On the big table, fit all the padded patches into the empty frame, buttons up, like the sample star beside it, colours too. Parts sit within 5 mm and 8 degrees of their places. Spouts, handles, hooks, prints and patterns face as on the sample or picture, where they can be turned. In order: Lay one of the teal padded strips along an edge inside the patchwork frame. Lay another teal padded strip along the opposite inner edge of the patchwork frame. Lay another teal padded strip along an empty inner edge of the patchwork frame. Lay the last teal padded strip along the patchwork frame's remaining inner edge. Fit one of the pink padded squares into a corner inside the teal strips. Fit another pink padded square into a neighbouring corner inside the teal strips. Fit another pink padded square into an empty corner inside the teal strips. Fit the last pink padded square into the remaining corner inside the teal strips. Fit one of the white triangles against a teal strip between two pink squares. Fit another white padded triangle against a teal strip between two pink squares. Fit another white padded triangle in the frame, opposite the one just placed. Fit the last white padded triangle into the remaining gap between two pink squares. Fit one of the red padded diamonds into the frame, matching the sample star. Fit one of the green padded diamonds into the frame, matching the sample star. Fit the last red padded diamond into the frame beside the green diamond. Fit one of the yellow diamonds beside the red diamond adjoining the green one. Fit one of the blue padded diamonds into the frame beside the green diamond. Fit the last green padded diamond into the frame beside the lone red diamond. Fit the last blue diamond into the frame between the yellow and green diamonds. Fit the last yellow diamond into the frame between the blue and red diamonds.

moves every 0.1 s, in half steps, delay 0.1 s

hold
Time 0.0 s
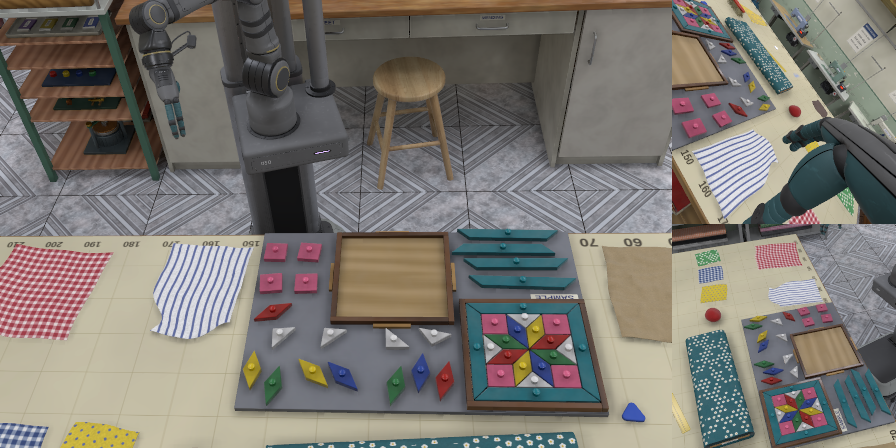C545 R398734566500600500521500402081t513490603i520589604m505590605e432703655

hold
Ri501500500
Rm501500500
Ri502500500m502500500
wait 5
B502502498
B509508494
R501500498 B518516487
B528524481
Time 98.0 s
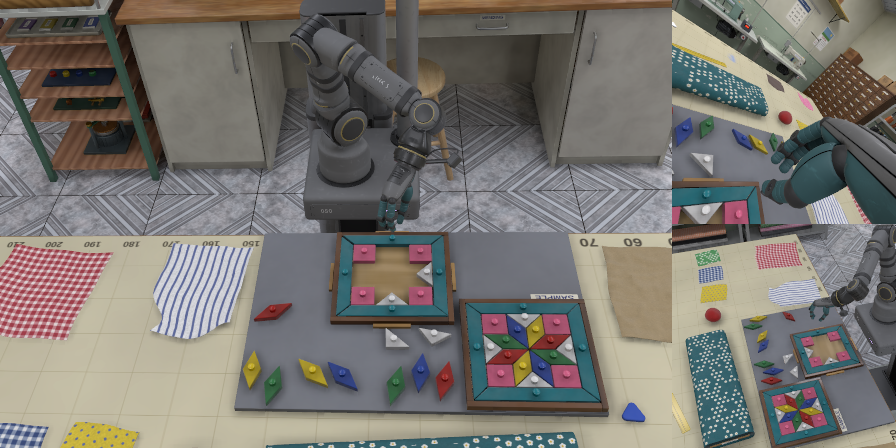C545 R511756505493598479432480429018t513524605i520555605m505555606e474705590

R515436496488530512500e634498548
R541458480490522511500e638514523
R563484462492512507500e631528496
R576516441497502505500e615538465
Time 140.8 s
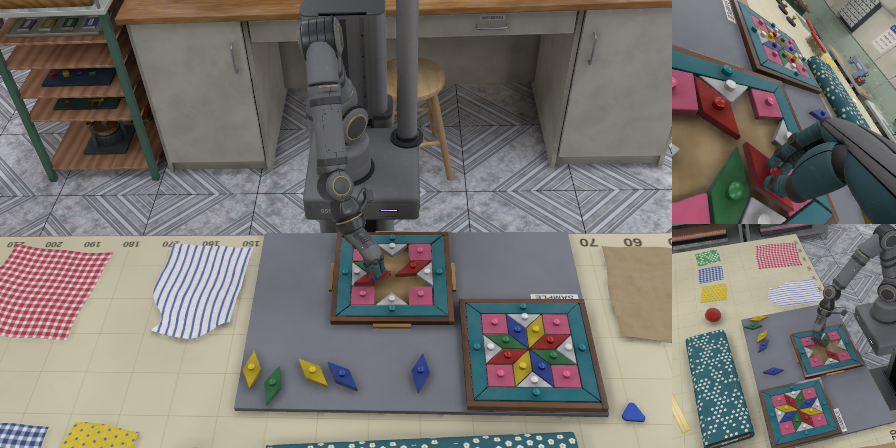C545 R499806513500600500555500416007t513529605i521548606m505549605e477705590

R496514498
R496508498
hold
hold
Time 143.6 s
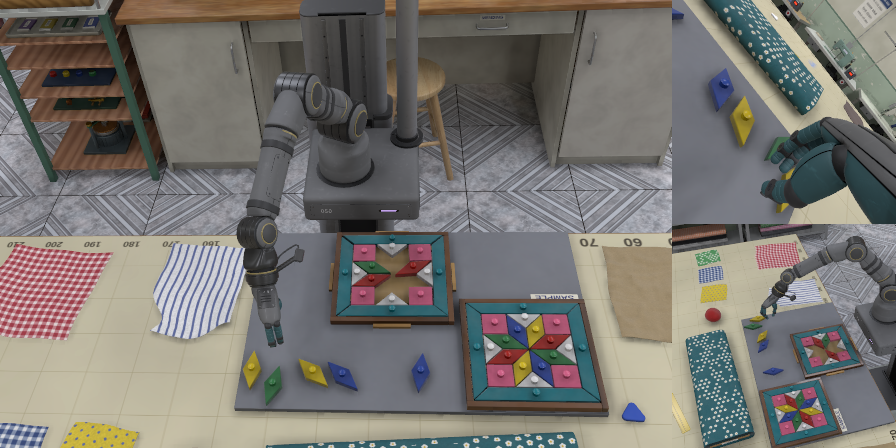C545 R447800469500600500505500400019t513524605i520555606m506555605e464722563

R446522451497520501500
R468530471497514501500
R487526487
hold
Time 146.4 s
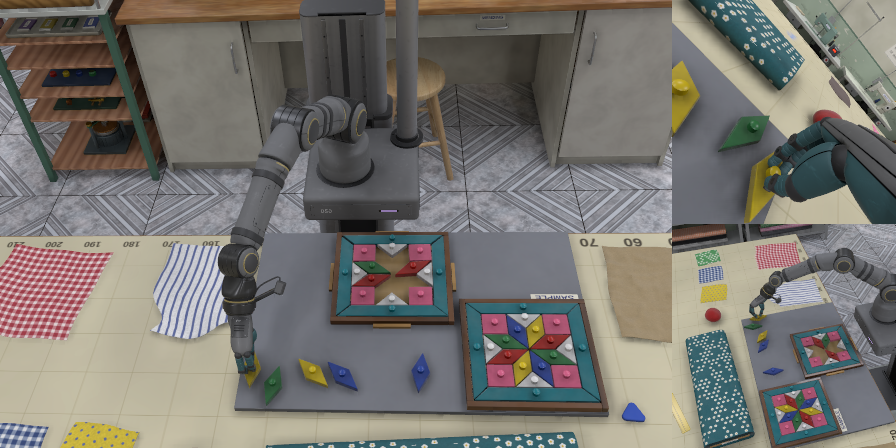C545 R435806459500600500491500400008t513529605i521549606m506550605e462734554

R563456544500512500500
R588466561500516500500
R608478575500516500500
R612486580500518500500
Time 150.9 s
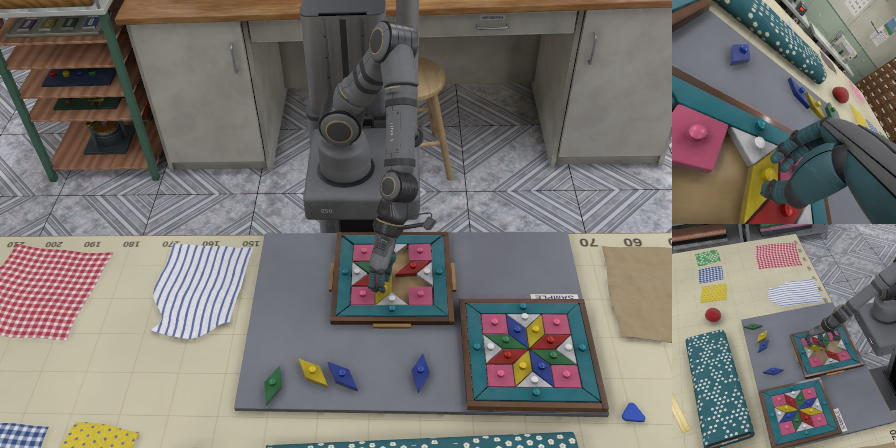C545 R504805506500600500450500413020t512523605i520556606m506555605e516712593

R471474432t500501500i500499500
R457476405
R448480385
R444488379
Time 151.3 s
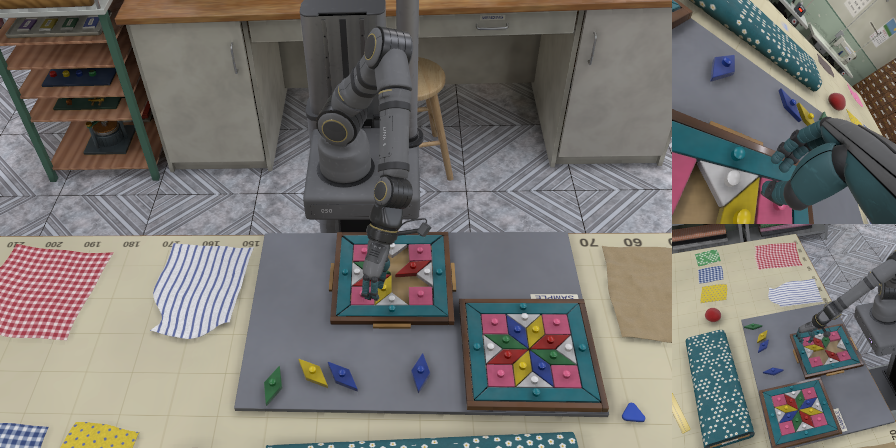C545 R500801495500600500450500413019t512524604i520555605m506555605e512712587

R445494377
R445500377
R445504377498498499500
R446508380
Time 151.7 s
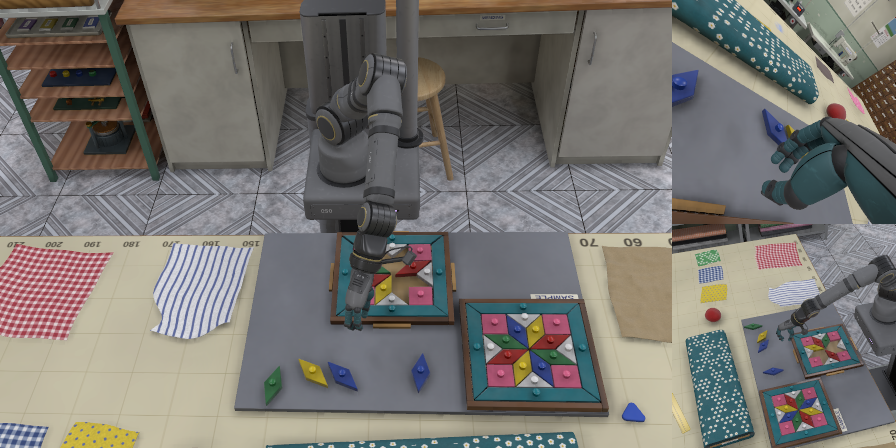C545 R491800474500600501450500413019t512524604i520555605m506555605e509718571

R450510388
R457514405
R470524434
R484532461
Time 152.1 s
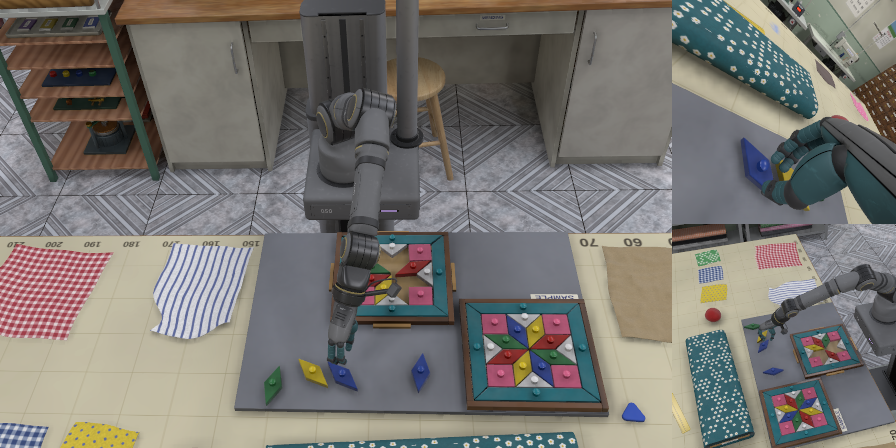C545 R483801456500600500451500413018t512524604i520555605m506555605e502728556

R493526483
hold
R498504499
hold
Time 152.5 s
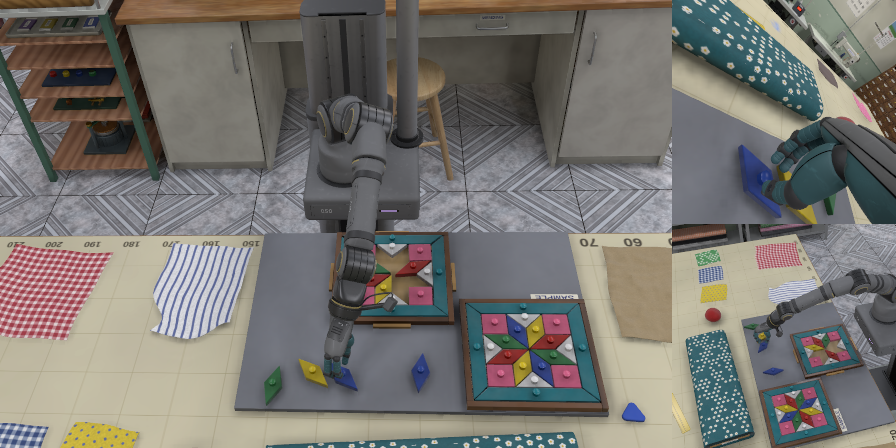C545 R481805453500600500451500413018t512524604i520555605m506555605e500734551

hold
hold
hold
R499500502
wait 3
R500506500
R500514500
R500520500
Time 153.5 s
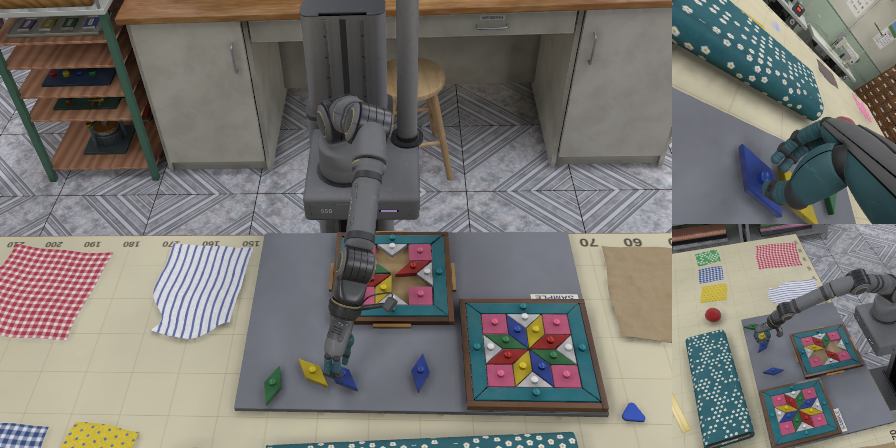C545 R481806453500600500451500413018t512524604i520555605m506555605e500734551

R499522502
R497516501
hold
hold
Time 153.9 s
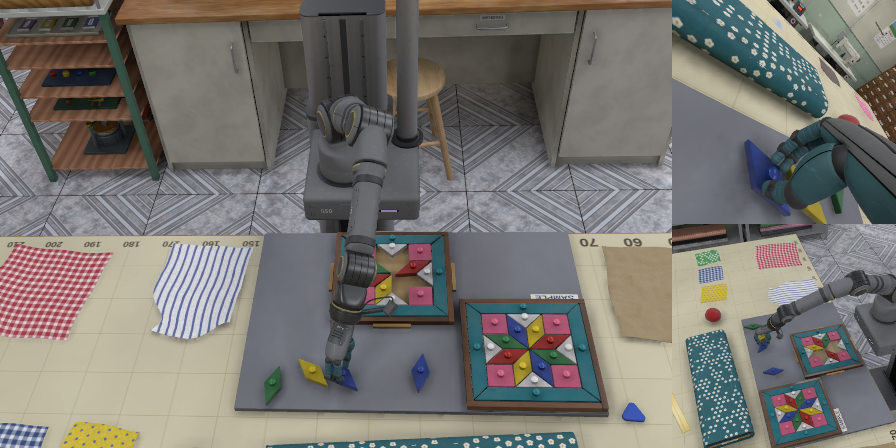C545 R481809453500600500451500413018t512524604i520555605m506555605e501735551

Rt500503500i500497500m499497500
Rt500505500i500495500m499495500
Ri500495500m500495500
R500500500t500499500i500495500m500495500
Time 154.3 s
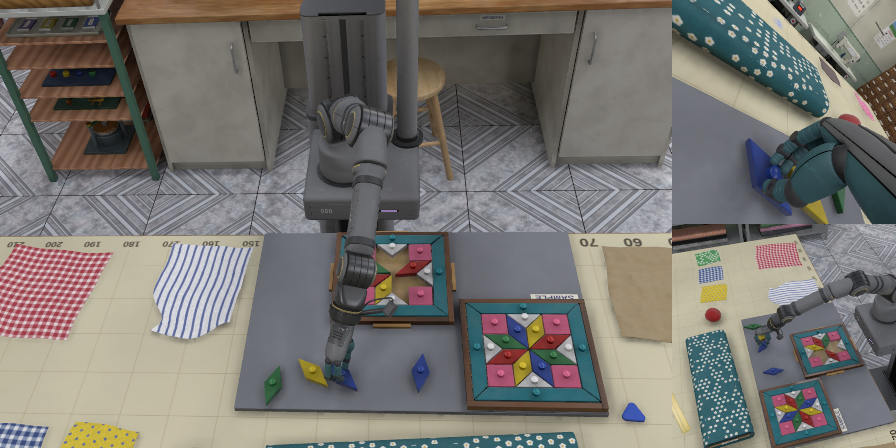C545 R481810453500600500451500413013t512526605i520552605m505552605e501735551

Rt500499500i500499500m500495500
Rt500503499i500498499m500499499
R500498500t501506499m500500499
R500484500i500498499m500500499
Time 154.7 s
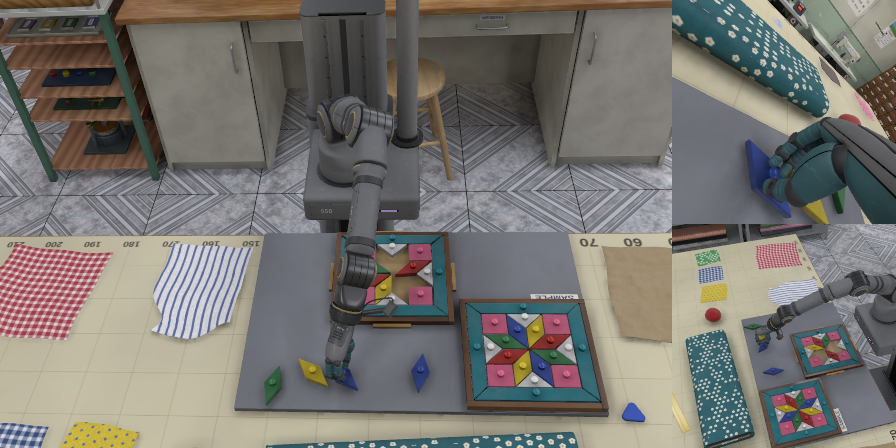C545 R481810453500600500451500413010t512526605i520549605m505548605e501735551

R499466502
R503452517500502500500t500503499
R509450536500506500500
R522456569500512500500
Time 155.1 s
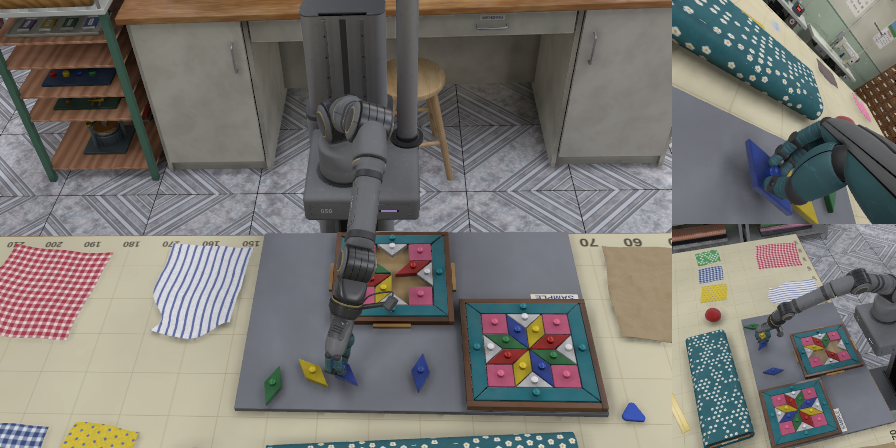C545 R482804454500600500450500413009t513528604i521550605m505549605e501733552

R528466596502514501500
R536476616502516501500
R537484623502516501500
R538492626500516500500
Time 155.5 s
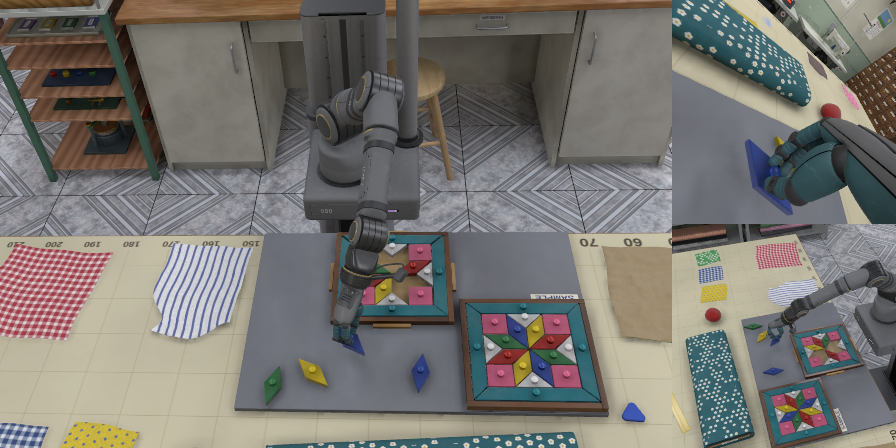C545 R487799470500600500444500417008t513528604i521550605m505549605e507723563

R540496627500516500500
R540498627502516501500e530464602
R540500627502516501500e524470601
R538502626502516501500e517474602
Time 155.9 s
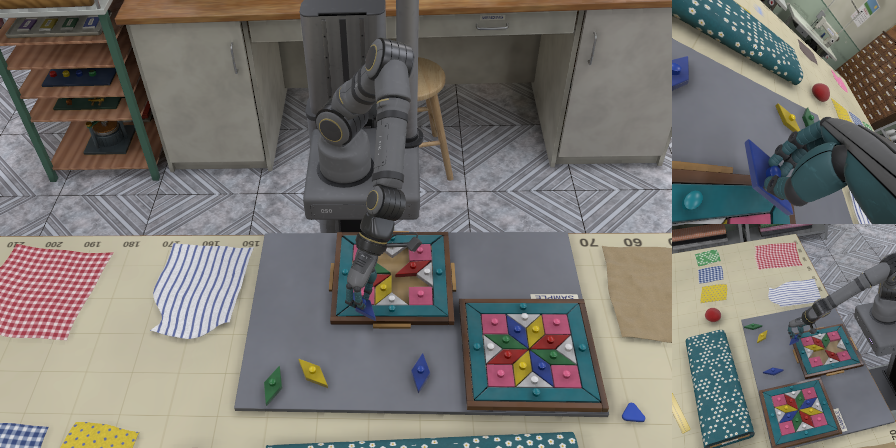C545 R494798491500600499437499423008t513528604i521550605m505549605e513715580

R538504626502516501500e506478601
R538506626502516501500e500482600
R537508623502516501500e494488598
R534510613500516500500e494494589
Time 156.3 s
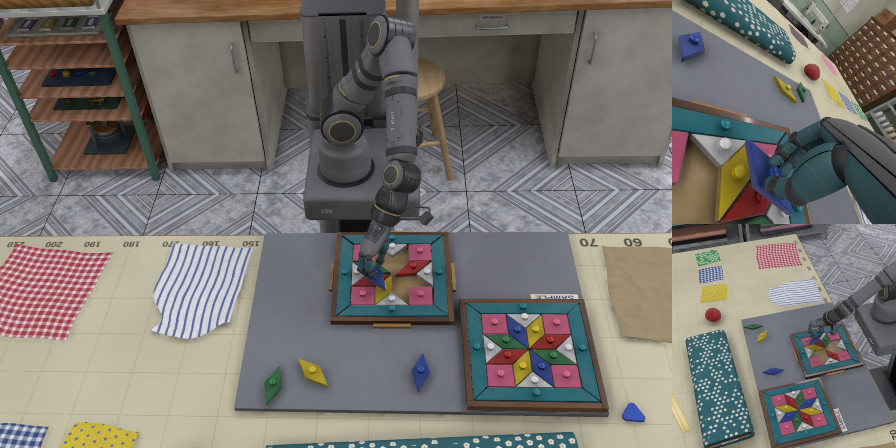C545 R501799512500600500430499429008t513528604i521550605m505549605e515711597

R529512595500514500500e498500572
R519522565501512498500e507504546
R510530538
R503526517502504501500
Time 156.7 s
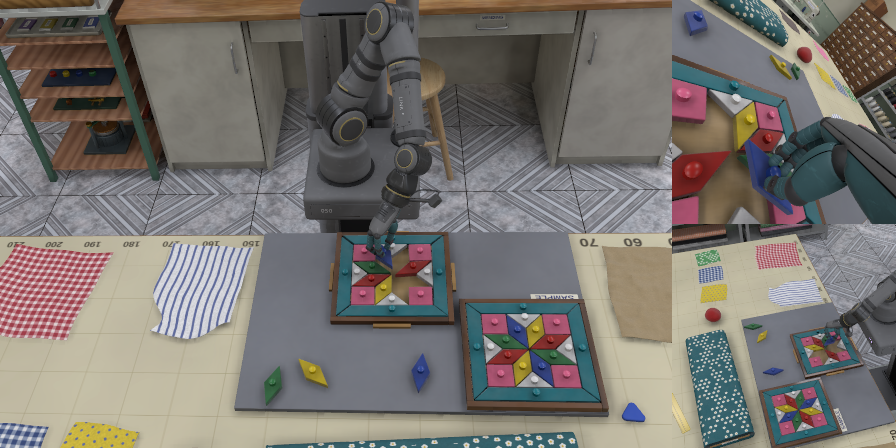C545 R506802527500600499425499434008t513528604i521550605m505549605e514710610

hold
hold
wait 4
R499500497
hold
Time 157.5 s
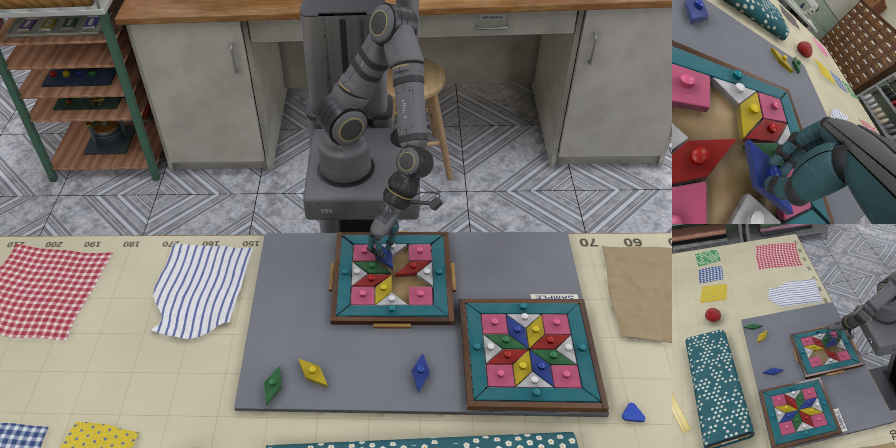C545 R506804529499600500424499435008t513528604i521550605m505549605e516711611

hold
R499498497
hold
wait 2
R497502501501506498500
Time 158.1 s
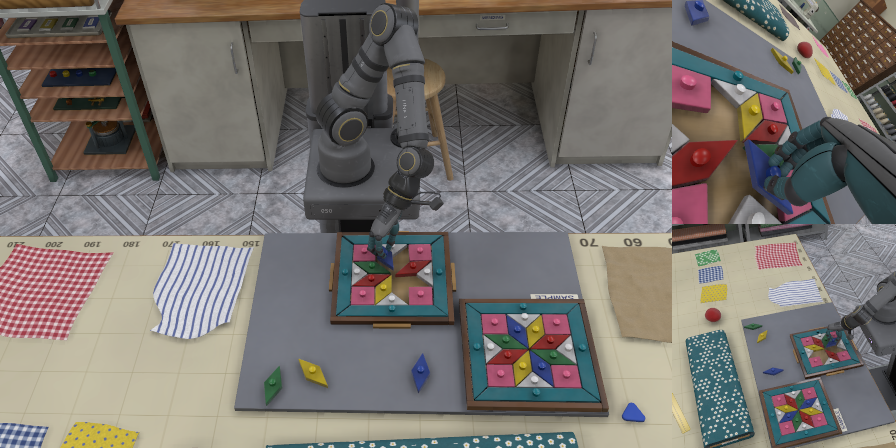C545 R506804528499600500424499435008t513528604i521550605m505549605e517711611

R496506503501512498500
R496512503
R496518500500508500500
R496520500500504500500
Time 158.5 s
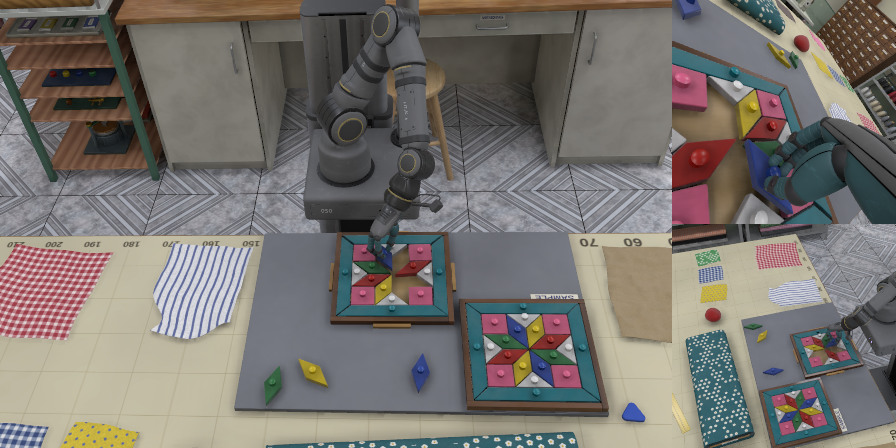C545 R506805529500600500421500439008t513528604i521550605m505549605e517712610

R495518502500506500500
R496512503
R497506501
hold
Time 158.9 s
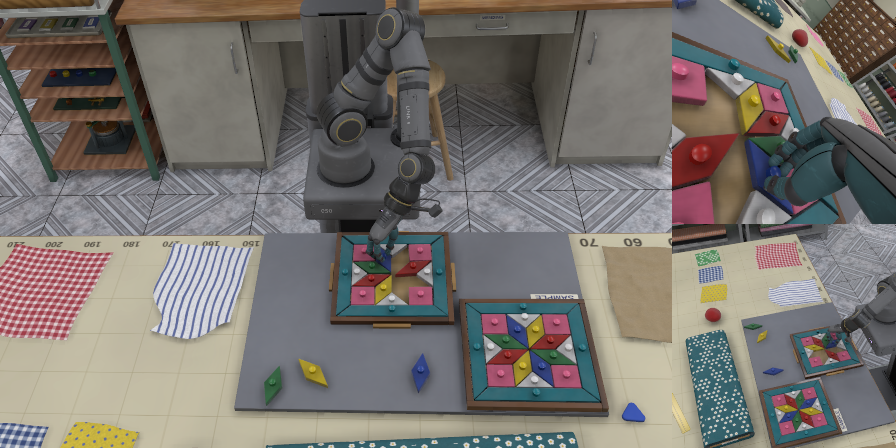C545 R506808529500600500419500441008t513528604i521549605m505549605e520713609

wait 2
Rt500501500i499499500
R498502499t501500500i500500501m500499500
Rt500499500i500501500m500501500
R498500499t500498500i500502500m500502500
R498498499t500498500i500503500m500503500
R498494499t500497500i500504500m500503500
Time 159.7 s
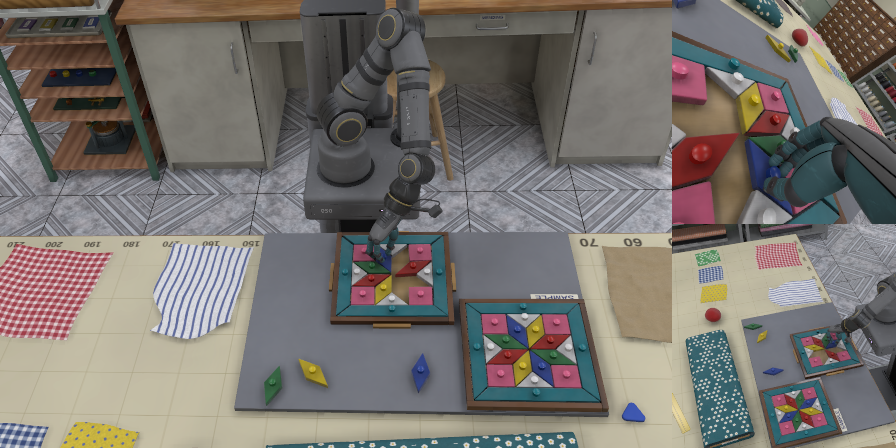C545 R506808529500600500419500441011t512527604i520551605m505550605e520713609

R498480499m500504500
R497468496
R489466486500498500500
R477472471500494500500
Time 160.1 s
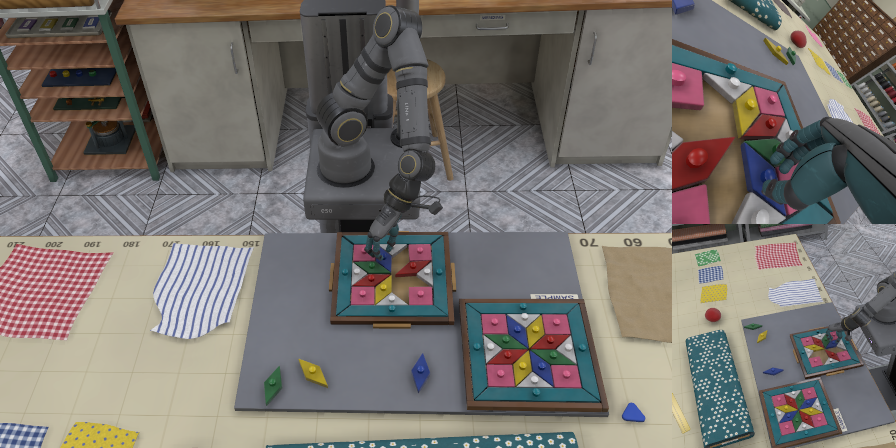C545 R505805529500600500419500441017t512525604i520554605m505554605e518712610

R457476443500492500500
R440478419500490500500
R426482401500490500500
R423488395500488500500
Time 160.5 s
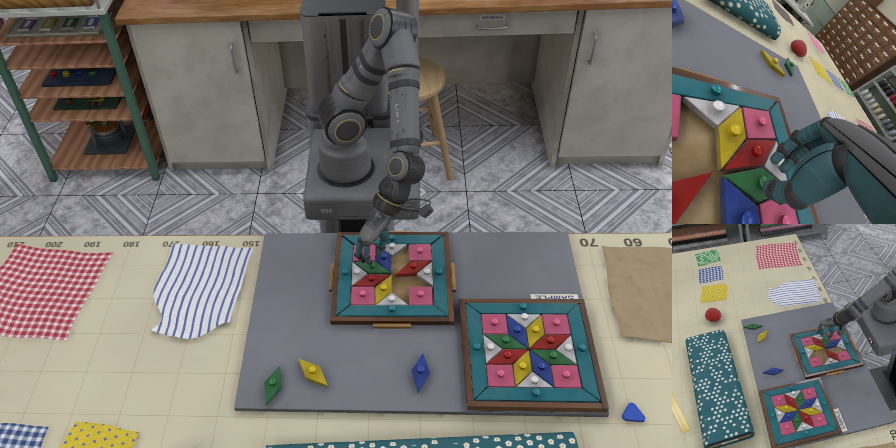C545 R499801520500600500422500438017t512525604i520554605m505554605e516711605

R421492394498488499500
R423494395498488499500
R423496395498488499500
R423498395500488500500
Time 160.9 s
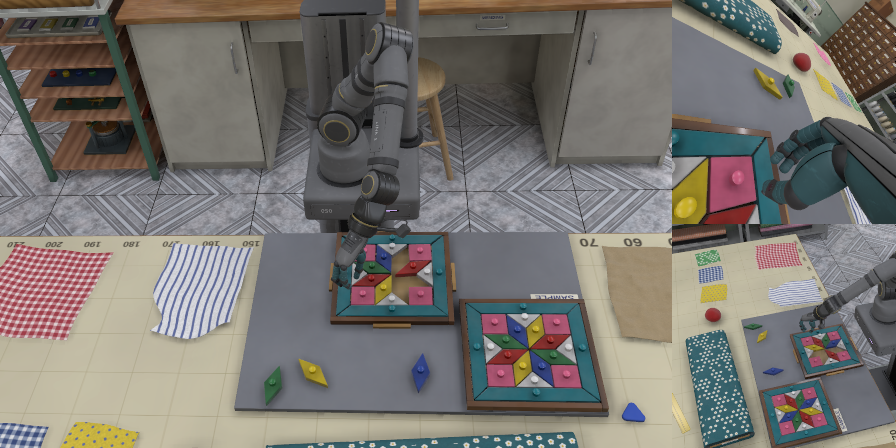C545 R486799502500600500426500433017t512525604i520554605m505554605e513711590

R421498394500488500500
R421500394497488501500
R423502395498488499500
R423504395498488499500
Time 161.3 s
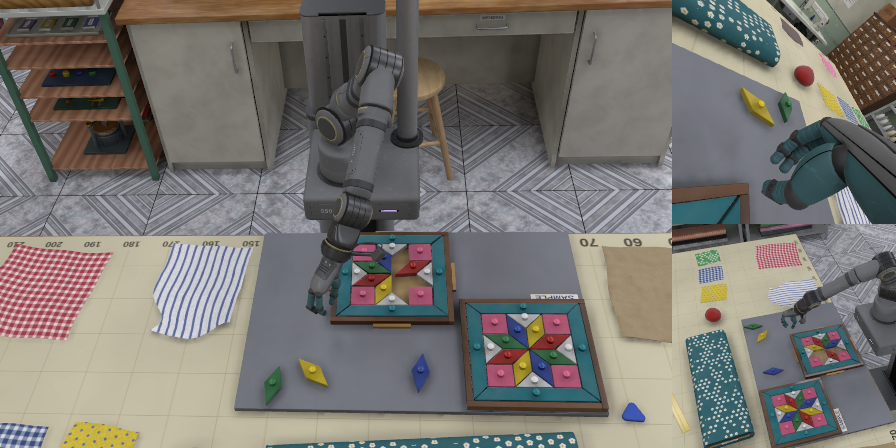C545 R473799484500600501431500428017t512525604i520554605m505554605e507715574

R423504395498488499500
R423506395498488499500
R424508396498488499500
R425510398498488499500
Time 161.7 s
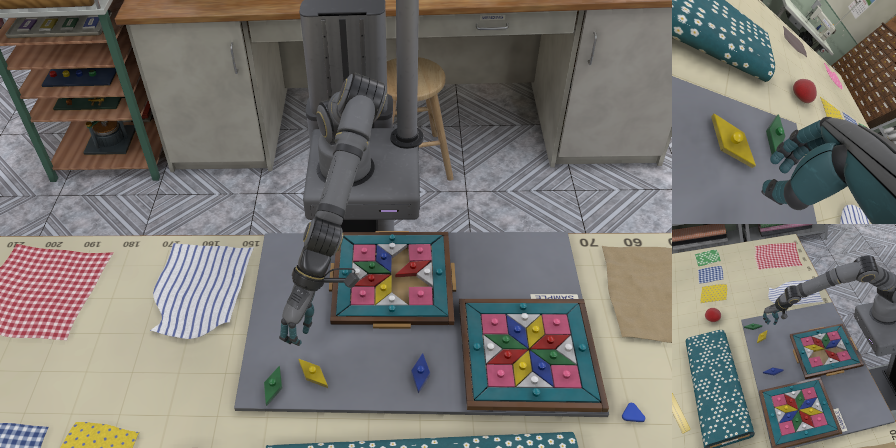C545 R460800467500600501436500423017t512525604i520554605m505554605e497722560

R432510406498488499500
R443514421498488499500
R460524445
R478532467
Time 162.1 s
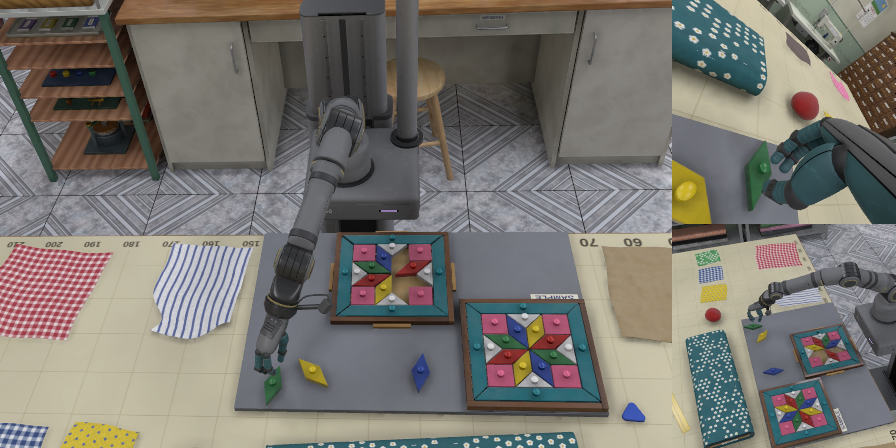C545 R448801452500600500441500419017t512525604i520554605m505554605e485735549

R492528485
R498516495500498500500
hold
hold
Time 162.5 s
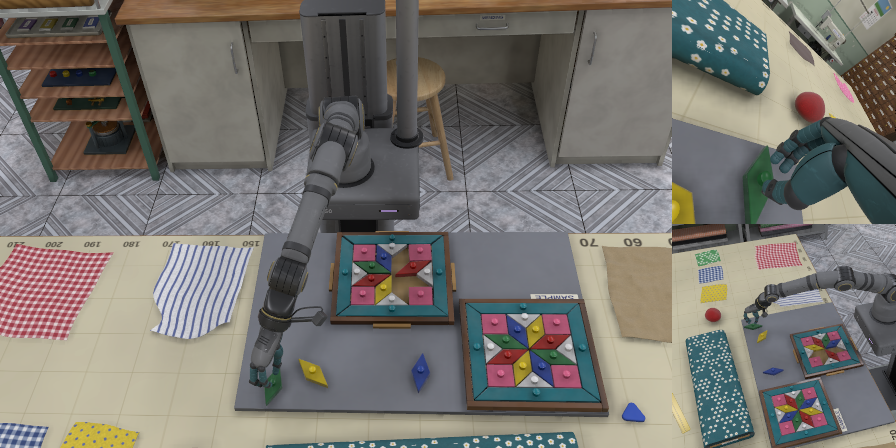C545 R446806449500600500442500418017t512525604i520554605m505554605e482741545

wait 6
R501506503
R501514503
R502520501
R500522500
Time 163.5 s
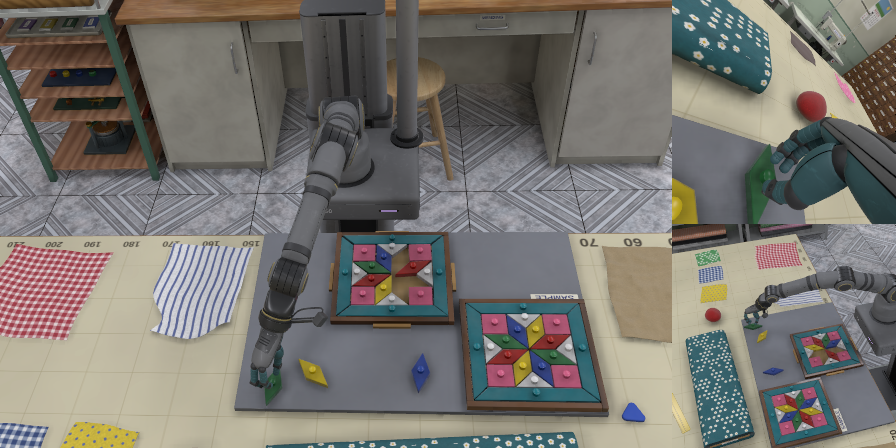C545 R447807449500600500442500418017t512525604i520554605m505554605e482741545

R500516500
hold
hold
Rt500503500i500497500m500498500
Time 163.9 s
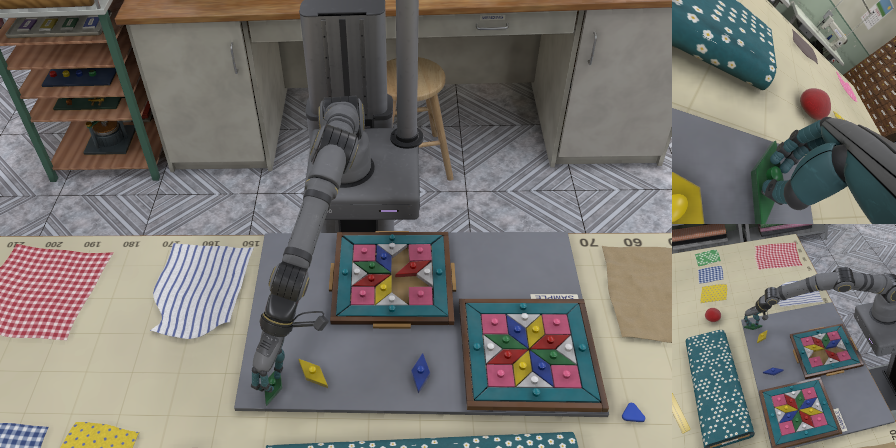C545 R447809449500600500442500418017t512525604i520554605m505554605e482743545

Rt500505500i500495500m500496500
Rm500496500
Rt500504500i500495500m500495500
Rt500499500i500495500m500495500
Rt500501500i499499500m500499500
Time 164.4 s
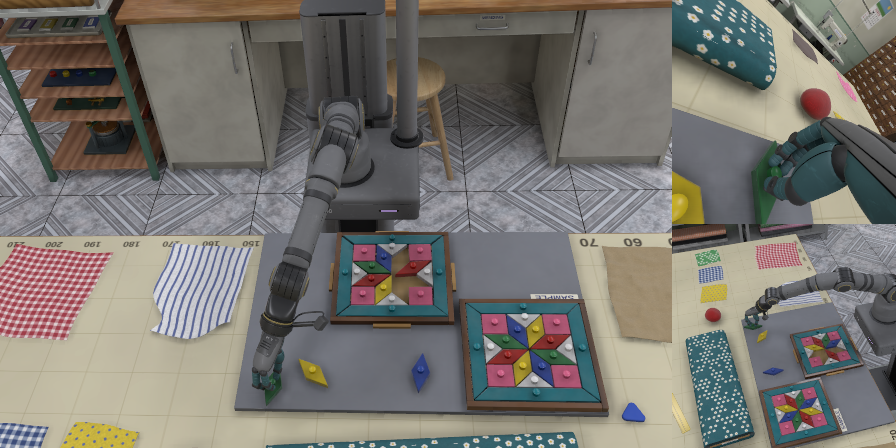C545 R447809449500600500442500418010t512528604i521550605m505551605e482743545

Rt501504499i499499499m500500499
hold
R497498501t501506498i500498499m500499499
R497484501t500505499
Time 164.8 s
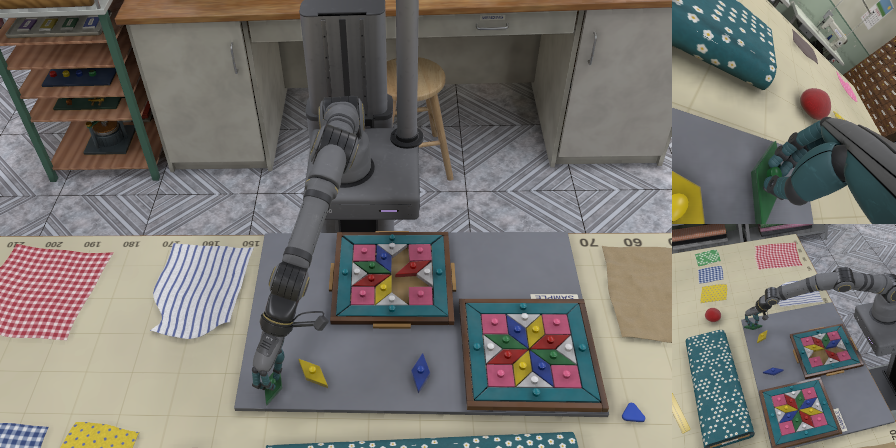C545 R447809449500600500442500418009t513528604i520549605m505550605e482743545

R499466502500498500500t500504499
R511452510500488500500m500497500
R527450522500478500500
R551458545500466500500
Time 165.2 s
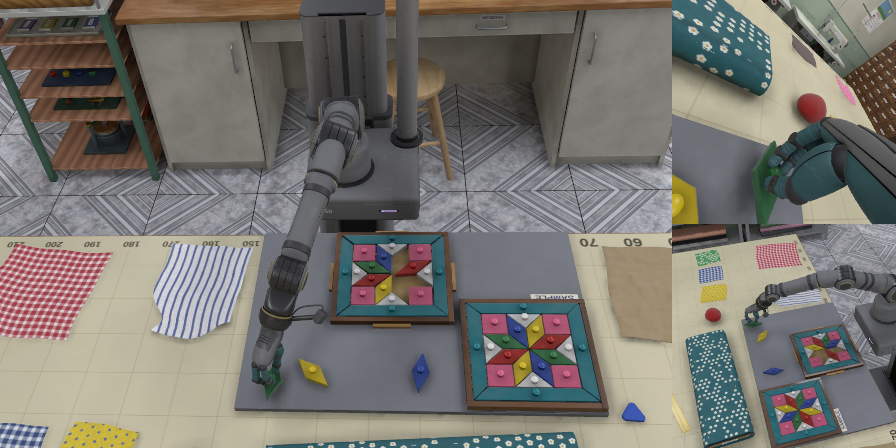C545 R447804450500600500445500416008t512529604i521549605m506550605e482740546

R574466563500456500500
R589478577500452500500
R595486583500450500500
R595492583500450500500
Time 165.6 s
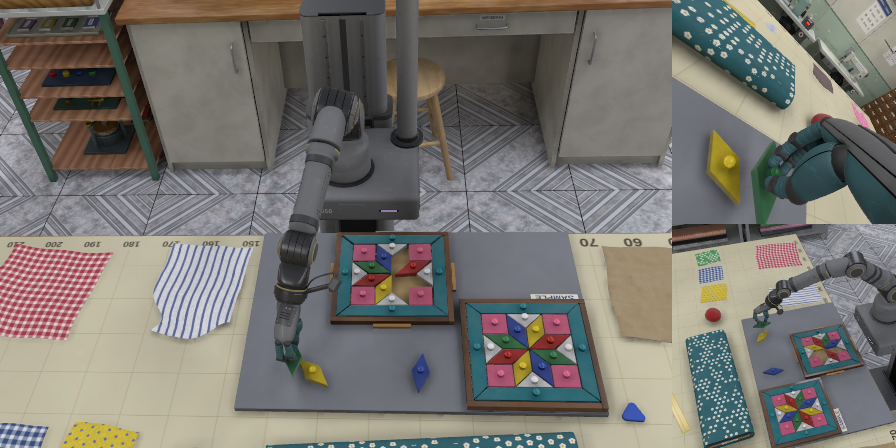C545 R459799460499600500467500406008t512529604i521549605m506550606e483726555

R595494583501450498500
R594496580501450498500
R596496581501450498500
R594498580501450498500
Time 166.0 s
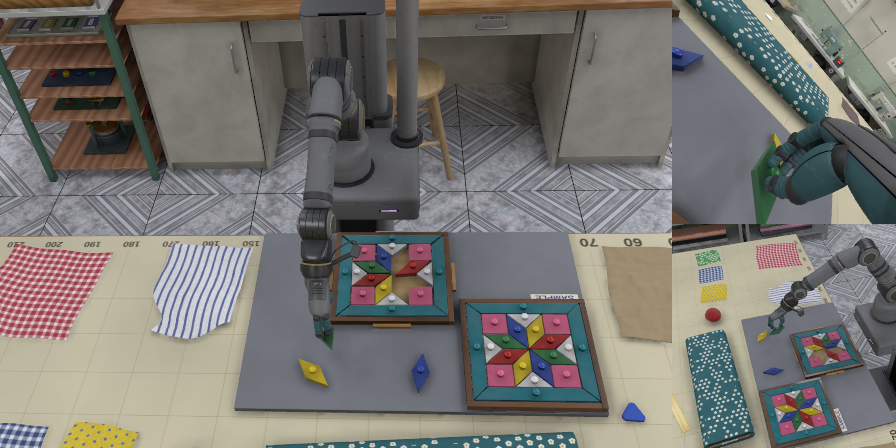C545 R475798474500600499495499400008t512529604i521549605m506550606e481715567

R593498582503450499500
R593500582503450499500
R594502580502450501500
R594504580500452500500
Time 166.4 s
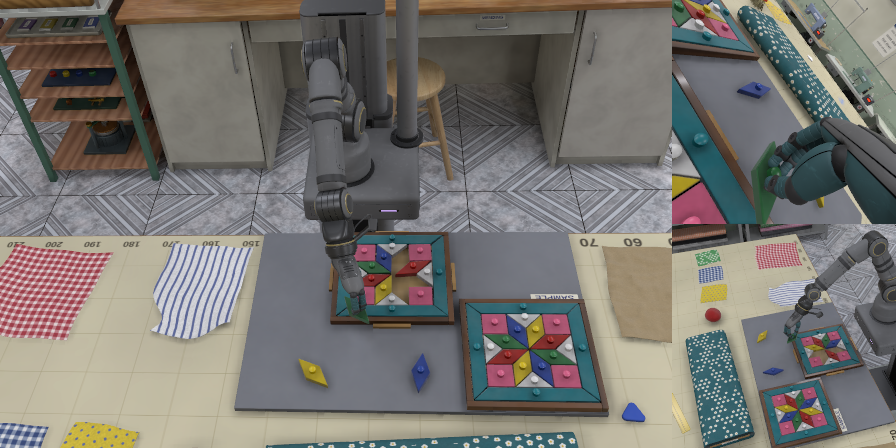C545 R492798488500600500524500403008t512529604i521549605m506549606e479709577

R594506580501452498500
R593506582501452498500
R593506579503450499500
R584508573503452499500
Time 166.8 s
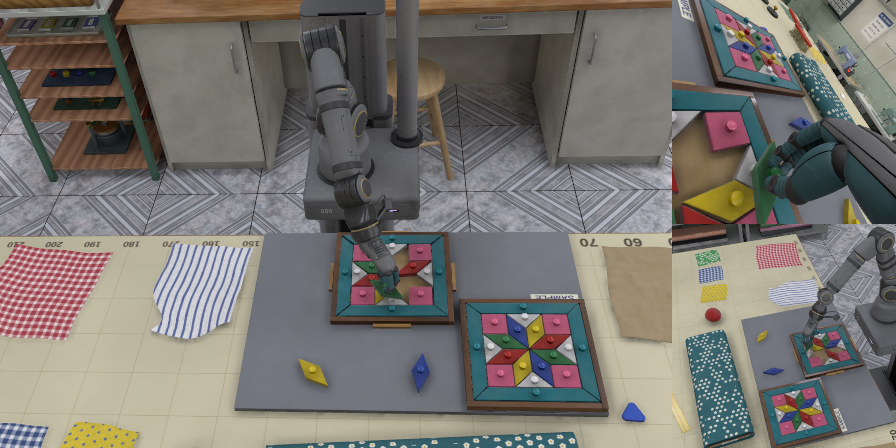C545 R508799501499600499550500413008t512529604i521549605m506549606e478706584

R571512560501454498500
R549522542501466498500
R528530525501478498500
R513524511
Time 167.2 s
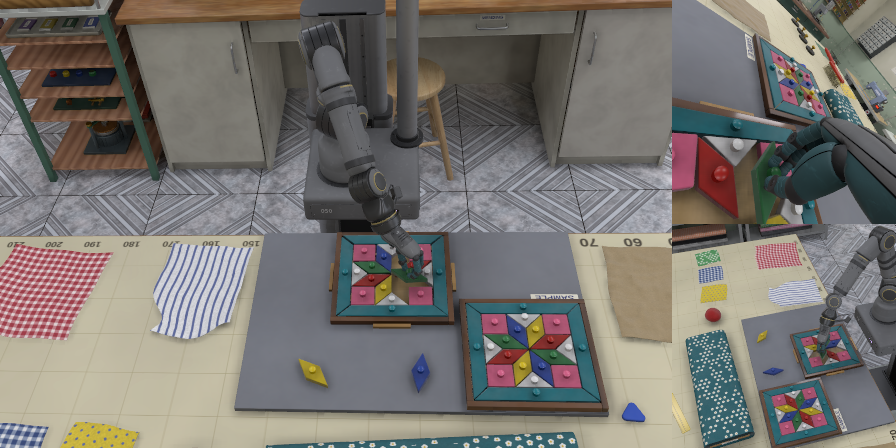C545 R519802511500600500569500428007t512529604i521549605m506549606e478706586

hold
R500504500
hold
hold
hold
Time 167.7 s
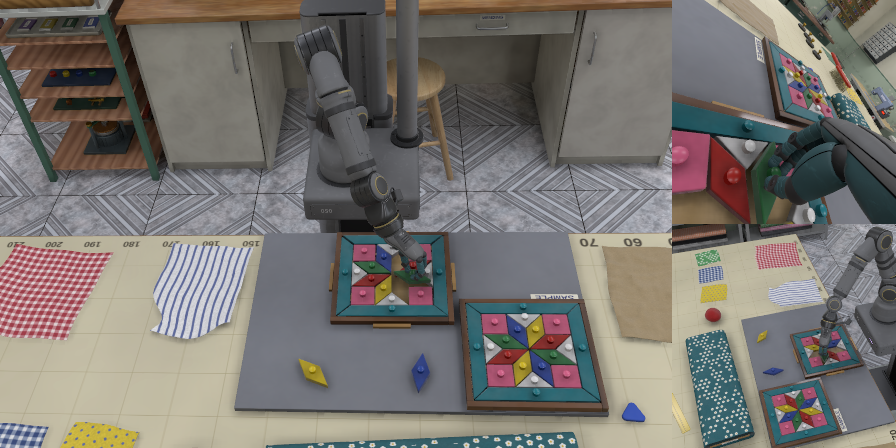C545 R520804512500600500571500430007t512529604i521548605m506549606e476707583

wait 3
R498500499
hold
hold
R499502497500502500500
R499504497500506500500
R501512498
R500518500500506500500
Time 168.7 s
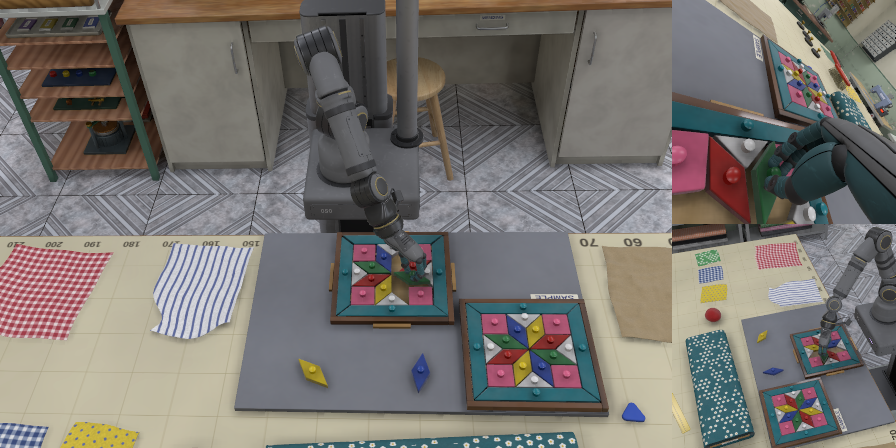C545 R520805512500600500570500429007t512529604i521548605m506549606e476707583

R501520498500506500500
R501518498500508500500
hold
hold
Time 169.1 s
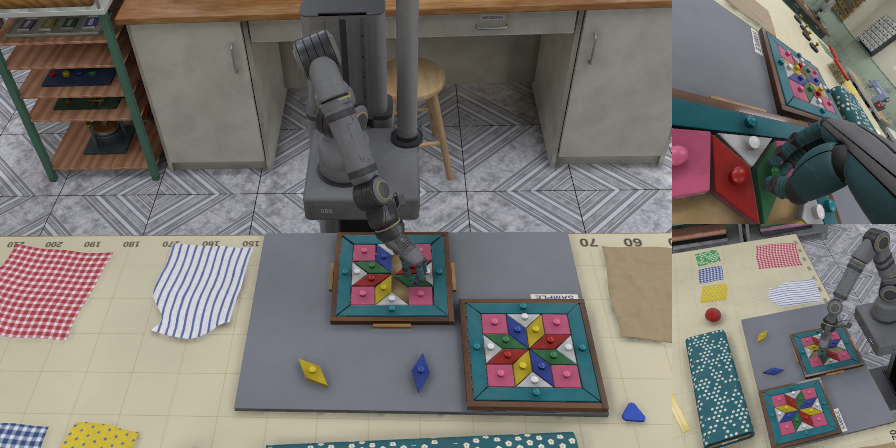C545 R521808512500600500567500426007t512529604i521548605m506549606e475708581

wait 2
R500502500t500502500i500499500m500499499
R500504500500502500500t500501500i500500501m500499500
R500502500t500499500i500501500m500501500
Rt500498500i500502500m500502500
R499500497t500497500i500503500m500503500
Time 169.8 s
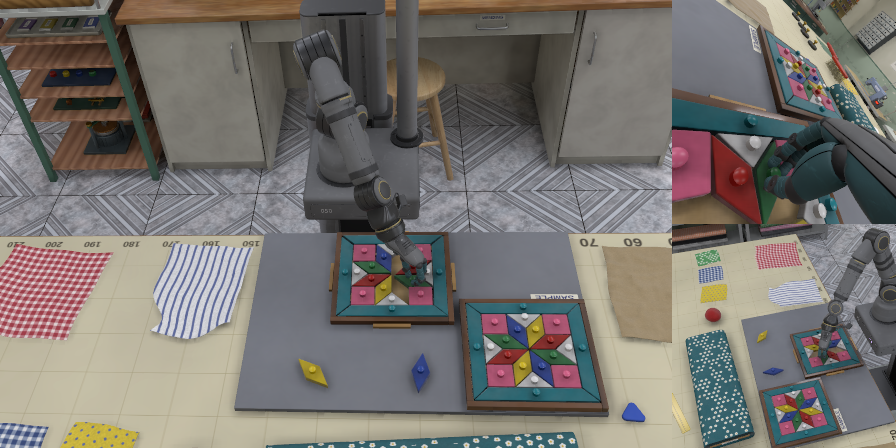C545 R521808512500600500566500425008t512528605i521548606m506550606e475708580

R498496499t500497500i500504500m500504500
R498482499t500496500i500505500
R497468496m500503500
R500464482500508500500t500499500
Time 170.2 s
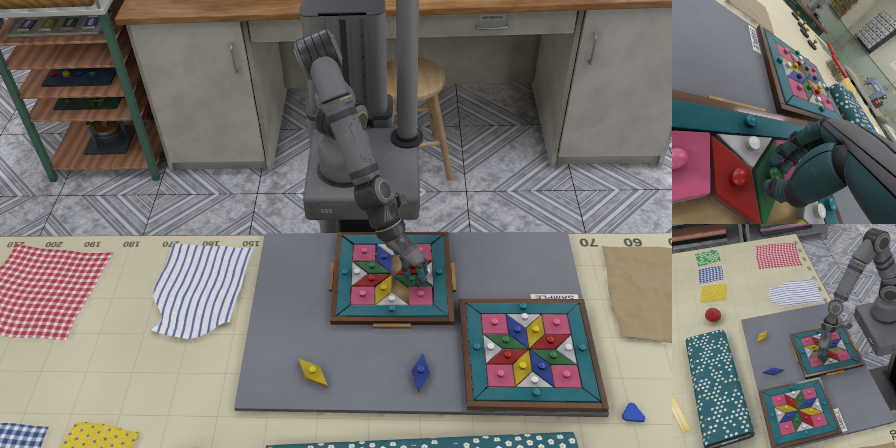C545 R521808512500600500566500425015t512525605i521552605m506553605e476708581

R499470462500518500500m500501500
R501474427500530500500
R498474396500538500500i499500500
R499480375500542500500
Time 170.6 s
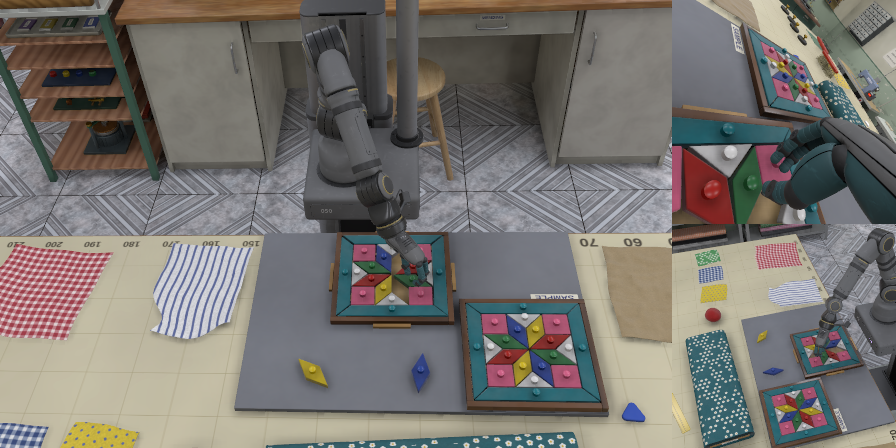C545 R521802506500600500560500420018t512524605i521555605m506555605e480707582

R498488368500542500500
R499494366498542499500
R497498365497542501500
R497502365497542501500
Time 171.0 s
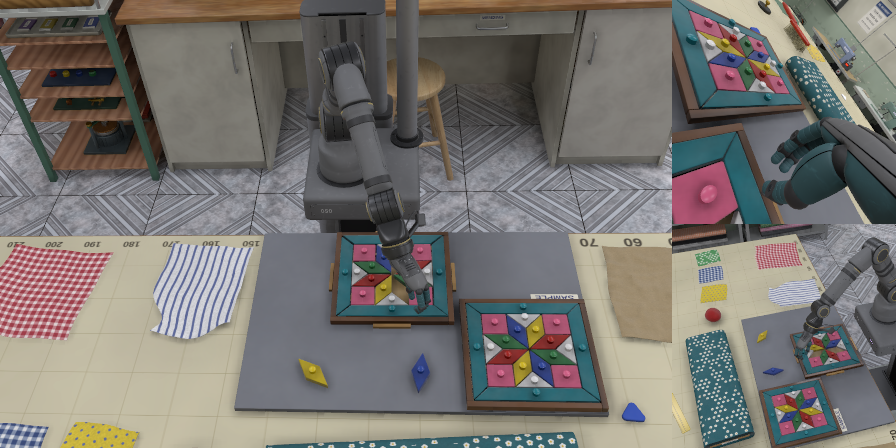C545 R521800485500600501539501408018t512524605i520555605m506555605e489712572

R498506368497542501500
R498512378497542501500
R499516397497538501500
R500526428498530499500
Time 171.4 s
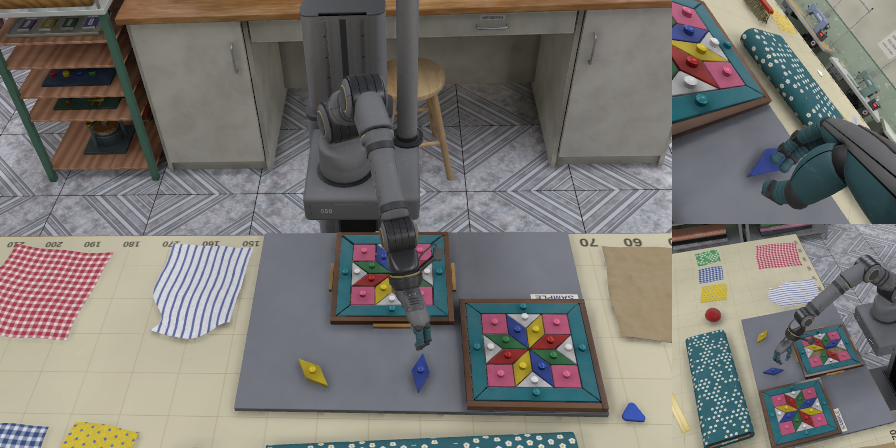C545 R520800463500600500516500401018t512524605i520555605m506555605e500723560

R499532457498520499500
R498528481
hold
hold
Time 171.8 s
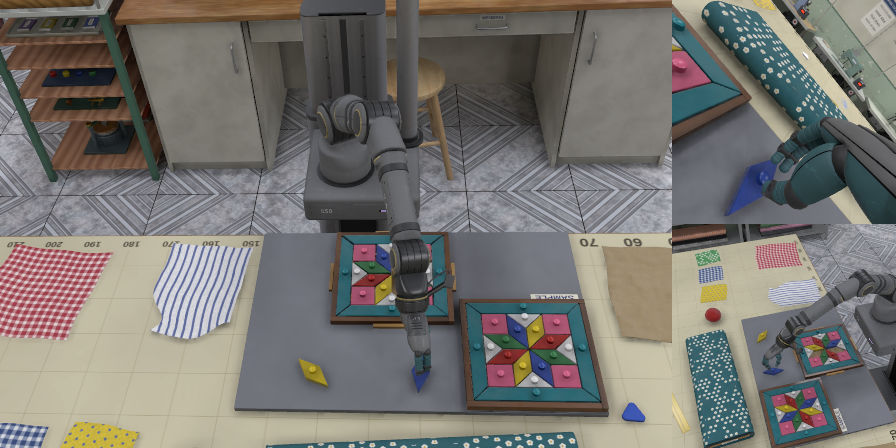C545 R521805453500600500502500400018t512524605i520555605m506555605e505734553

R497502501500500500500
hold
hold
hold
